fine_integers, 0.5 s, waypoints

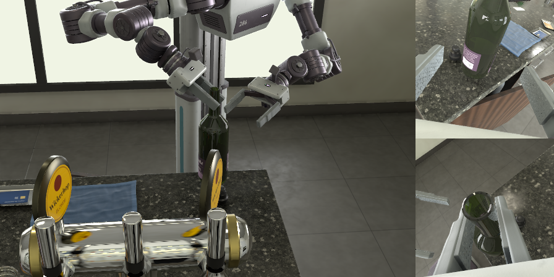R 410 -447 254, 76 31 -57, 38 -92 0, 27. L 385 -324 169, 7 -96 -27, -100 -7 0, 104. Camera 1294 -1377 938, -60 60 -52, 70 71 2
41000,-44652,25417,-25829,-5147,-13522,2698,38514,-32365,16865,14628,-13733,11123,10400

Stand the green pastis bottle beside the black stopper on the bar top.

40783,-43272,23056,-25679,-5447,-13379,0,38439,-32404,16881,14636,-13737,11128,10400
